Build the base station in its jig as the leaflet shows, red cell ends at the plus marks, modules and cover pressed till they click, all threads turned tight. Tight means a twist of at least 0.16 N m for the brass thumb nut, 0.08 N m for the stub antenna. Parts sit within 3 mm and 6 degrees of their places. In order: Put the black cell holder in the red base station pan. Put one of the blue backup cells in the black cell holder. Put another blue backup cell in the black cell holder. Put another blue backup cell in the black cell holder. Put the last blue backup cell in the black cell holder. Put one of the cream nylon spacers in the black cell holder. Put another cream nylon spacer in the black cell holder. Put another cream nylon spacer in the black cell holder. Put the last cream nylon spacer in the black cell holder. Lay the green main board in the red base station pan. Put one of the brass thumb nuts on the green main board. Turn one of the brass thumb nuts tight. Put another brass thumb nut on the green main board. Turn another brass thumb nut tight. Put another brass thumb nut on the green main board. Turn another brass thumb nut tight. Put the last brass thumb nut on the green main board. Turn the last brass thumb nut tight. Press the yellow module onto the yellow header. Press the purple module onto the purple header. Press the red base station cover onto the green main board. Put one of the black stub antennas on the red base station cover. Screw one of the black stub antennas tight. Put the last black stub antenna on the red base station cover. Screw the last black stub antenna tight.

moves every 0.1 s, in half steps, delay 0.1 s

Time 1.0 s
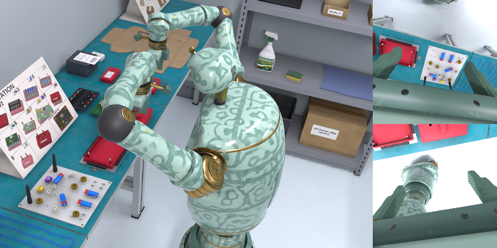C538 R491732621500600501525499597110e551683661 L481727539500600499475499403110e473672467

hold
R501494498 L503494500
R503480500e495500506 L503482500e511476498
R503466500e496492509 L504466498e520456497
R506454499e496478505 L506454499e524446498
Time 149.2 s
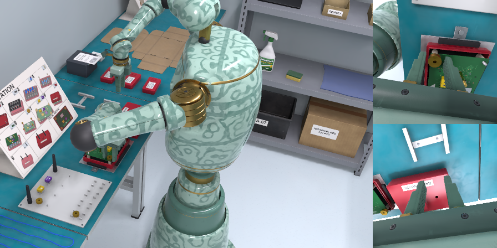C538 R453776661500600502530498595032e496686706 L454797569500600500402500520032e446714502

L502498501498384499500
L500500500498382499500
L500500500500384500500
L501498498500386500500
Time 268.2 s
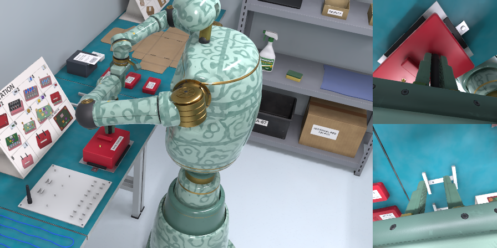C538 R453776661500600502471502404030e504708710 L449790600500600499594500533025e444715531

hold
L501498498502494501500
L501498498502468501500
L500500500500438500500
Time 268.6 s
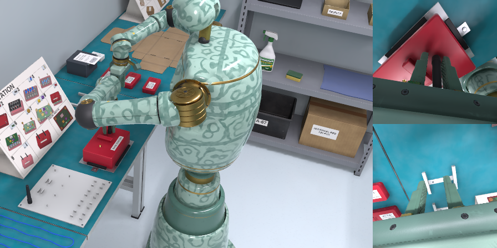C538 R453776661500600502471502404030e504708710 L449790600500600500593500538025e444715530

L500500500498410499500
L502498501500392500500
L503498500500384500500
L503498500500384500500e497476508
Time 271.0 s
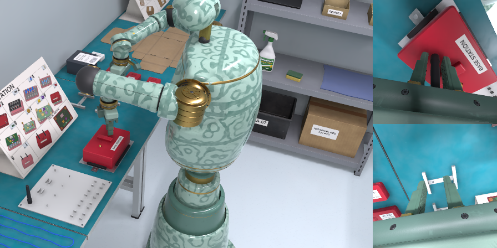C538 R453776661500600502471502404030e504708710 L449790600500600499539499408025e444691542

L501498498
hold
hold
L500498500500506500500
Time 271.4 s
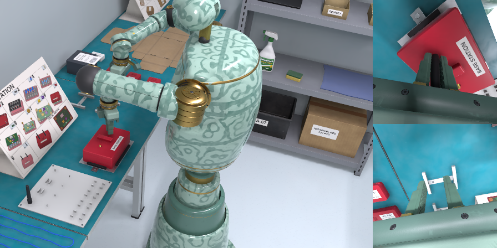C538 R453776661500600502471502404030e504708710 L449790600500600499540499408014e444691542

L500498500500532500500
L500498500502564501500
L500498500502590501500
L500498500500608500500
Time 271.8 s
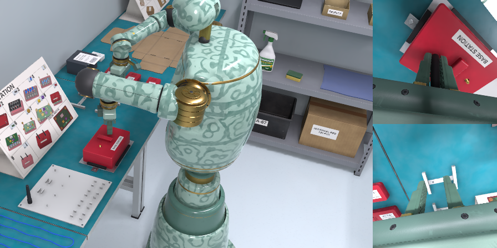C538 R453776661500600502471502404030e504708710 L449790600500600499496499400014e443694540

L498498499500616500500
L498498499503616500500
L498498499503614500500
L498498499502616501500
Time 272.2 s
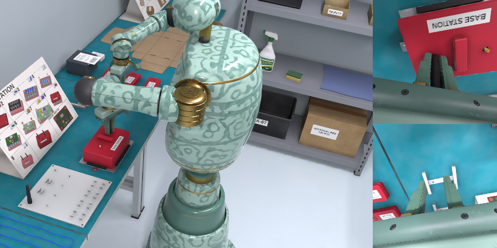C538 R453776661500600502471502404030e504708710 L449790600500600500420500440014e443700537

L498500499500618500500
L498500499500616500500
L497500498502614501500
L497500498502618501500
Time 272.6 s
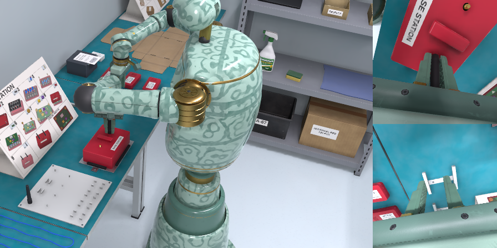C538 R453776661500600502471502404030e504708710 L450790600500600499403500525014e443705534

L497498498500618500500e500512493
L497498498500616500500
L497500498502614501500
L497500498502616501500
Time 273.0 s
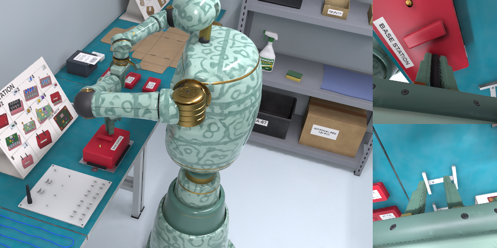C538 R453776661500600502471502404030e504708710 L450790600501600499459501591014e443708533

L496500499502616501500
L496500499502616501500
L494500498502618501500
L494500498502612501500
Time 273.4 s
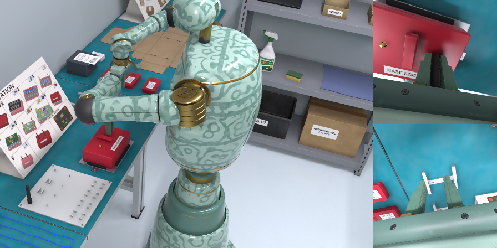C538 R453776661500600502471502404030e504708710 L450790600501600499547500588014e444712531

L496500499502600501500
L496500499502584501500
L496500499502564501500
L496500499502544501500
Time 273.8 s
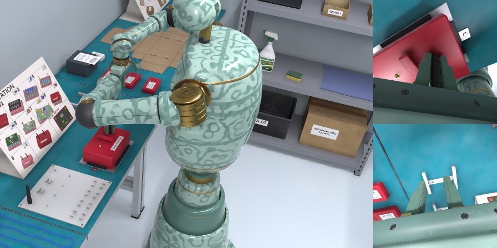C538 R453776661500600502471502404030e504708710 L450790600500600499591500542014e444715531

L496500499502522501500
hold
L496500499500500500500
hold
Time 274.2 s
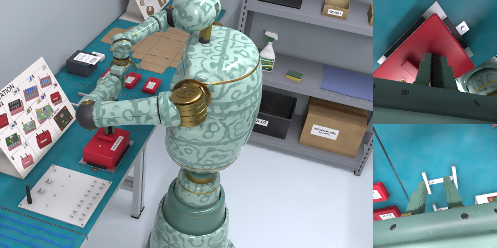C538 R453776661500600502471502404030e504708710 L450790600501600499595500532014e445716530

hold
L496500499500498500510
hold
hold
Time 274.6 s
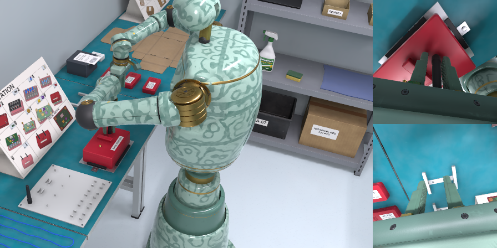C538 R453776661500600502471502404030e504708710 L449790600501600499595500533024e444716530

hold
L503498500500494500500
L501498498500468500500
L501500498499438502500
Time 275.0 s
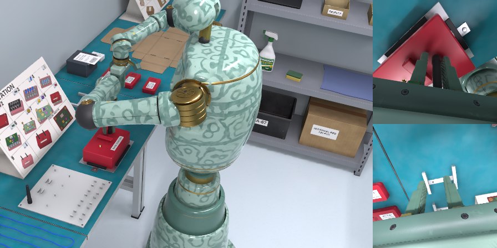C538 R453776661500600502471502404030e504708710 L449790600501600499593500538024e444716530

L501500498499410502500
L502498501500392500500e495480506
L502498501500388500500
L502498501500386500500
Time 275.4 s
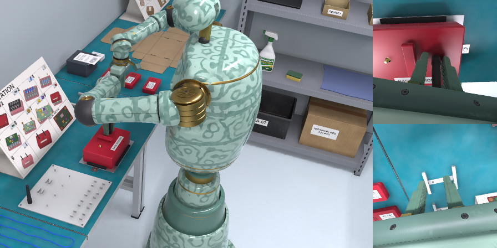C538 R453776661500600502471502404030e504708710 L449790600500600499535501594024e444712532

L502500501500384500500
L501500498500384500500
L501498498500382500500
L503498500500384500500
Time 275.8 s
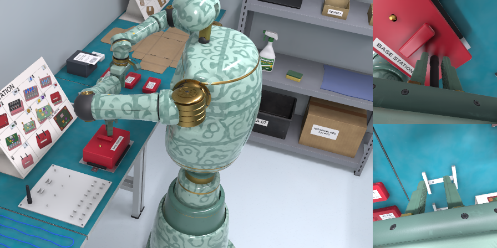C538 R453776661500600502471502404030e504708710 L449790600500600500458500591024e443709532

L502498501498384499500
L500498500498384499500
L500500500500384500500e499476512
L501500498500382500500
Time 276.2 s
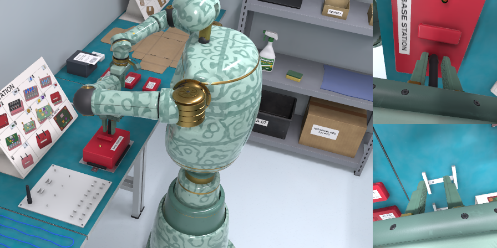C538 R453776661500600502471502404030e504708710 L449790600500600499401500514024e443703535

L503498500500382500500
L502498501500384500500
L500498500500384500500
L501500498500384500500
